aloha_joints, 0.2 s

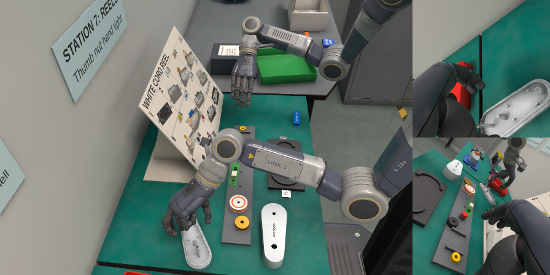R joints 41 28 -22 74 69 -106 -88, 453 -213 118, 3 34 -94, 10 93 34, 96, tips 15 -12 123, 21 106 124, 4 106 125, -13 107 122, -28 104 102. L joints 8 29 -19 74 -21 -76 30, 585 255 77, -9 22 -97, -92 -40 0, 71, tips 15 -4 124, 23 -89 126, 6 -89 125, -10 -40 66, -21 -39 60. Torso joints 744. Base. Camera 459 691 794, 12 -72 -69, -99 -11 -6
[0.143, 0.509, -0.338, 1.285, -0.373, -1.333, 0.524, 0.73, 0.015, -0.004, 0.124, 0.023, -0.089, 0.126, 0.006, -0.089, 0.125, -0.010, -0.040, 0.066, -0.021, -0.039, 0.060, 0.715, 0.493, -0.390, 1.292, 1.200, -1.858, -1.539, 1.00, 0.015, -0.012, 0.123, 0.021, 0.106, 0.124, 0.004, 0.106, 0.125, -0.013, 0.107, 0.122, -0.028, 0.104, 0.102, 0.744, 0.000, 0.000, 0.000]

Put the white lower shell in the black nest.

[0.143, 0.489, -0.346, 1.278, -0.394, -1.317, 0.530, 0.73, 0.015, -0.005, 0.124, 0.023, -0.090, 0.126, 0.006, -0.089, 0.125, -0.010, -0.040, 0.066, -0.021, -0.039, 0.060, 0.715, 0.493, -0.390, 1.292, 1.200, -1.857, -1.539, 1.00, 0.015, -0.012, 0.123, 0.021, 0.106, 0.124, 0.004, 0.106, 0.125, -0.013, 0.107, 0.122, -0.028, 0.104, 0.102, 0.744, 0.000, 0.000, 0.000]
